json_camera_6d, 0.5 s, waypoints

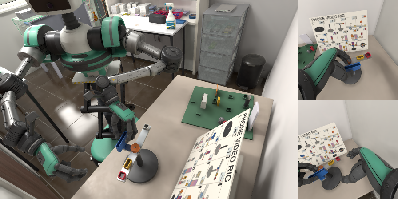R -226 206 574, 79 22 57, 33 62 -71, 72, tips 14 3 124, 24 90 126, 6 91 125, -10 40 66, -21 39 60. L -101 146 653, -6 97 24, -92 -14 36, 30, tips 15 -24 124, 23 -68 126, 6 -68 125, -10 -40 60, -21 -40 54. Base. Camera 721, -12 -73 -68
{"right": {"position": [-0.226, 0.206, 0.574], "rotation": [0.509, -0.754, -0.415, 0.333, 0.617, -0.713], "gripper": 0.072, "thumb": [0.014, 0.003, 0.124], "index": [0.024, 0.090, 0.126], "middle": [0.006, 0.091, 0.125], "ring": [-0.010, 0.040, 0.066], "little": [-0.021, 0.039, 0.060]}, "left": {"position": [-0.101, 0.146, 0.653], "rotation": [-0.379, 0.203, -0.903, -0.924, -0.142, 0.356], "gripper": 0.030, "thumb": [0.015, -0.024, 0.124], "index": [0.023, -0.068, 0.126], "middle": [0.006, -0.068, 0.125], "ring": [-0.010, -0.040, 0.060], "little": [-0.021, -0.040, 0.054]}, "base": [0.000, 0.000, 0.000]}

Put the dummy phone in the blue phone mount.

{"right": {"position": [-0.226, 0.205, 0.574], "rotation": [0.509, -0.754, -0.415, 0.333, 0.617, -0.713], "gripper": 0.072, "thumb": [0.014, 0.003, 0.124], "index": [0.024, 0.090, 0.126], "middle": [0.006, 0.091, 0.125], "ring": [-0.009, 0.040, 0.066], "little": [-0.021, 0.039, 0.059]}, "left": {"position": [-0.078, 0.110, 0.647], "rotation": [-0.379, 0.204, -0.902, -0.924, -0.142, 0.356], "gripper": 0.030, "thumb": [0.015, -0.024, 0.124], "index": [0.024, -0.069, 0.126], "middle": [0.006, -0.069, 0.125], "ring": [-0.010, -0.040, 0.065], "little": [-0.021, -0.039, 0.058]}, "base": [0.000, 0.000, 0.000]}
